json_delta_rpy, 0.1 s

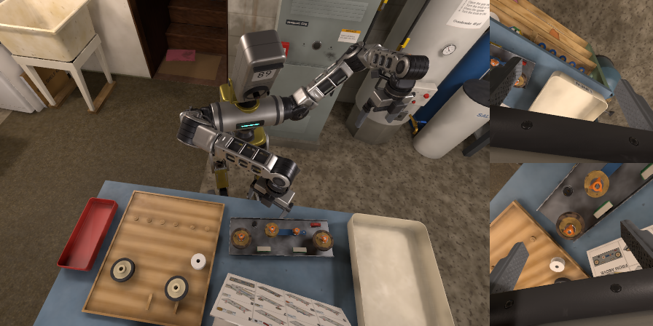R 468 -33 257, -3 -8 -100, 72 69 -8, 110. L 312 372 410, 0 0 -100, 0 100 0, 110. Base. Camera 776 -221 1014, -53 17 -83, 23 97 5

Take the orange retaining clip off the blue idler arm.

{"right": {"position": {"x": -1.9, "y": -3.8, "z": -8.0}, "rotation": {"roll": -0.4, "pitch": -1.2, "yaw": -5.4}}}
